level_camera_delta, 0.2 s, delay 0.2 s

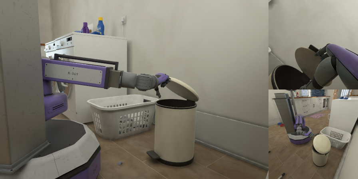R 161 129 1007, 44 65 62, 38 -76 52, 65, tips 15 -10 122, 16 102 119, 6 37 87, -9 31 79, -18 32 71. Camera 582, 0 14 99, 100 -1 0

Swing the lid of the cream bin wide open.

R569428530501500499501t500500500i499503499m500500500r500500499l501500500
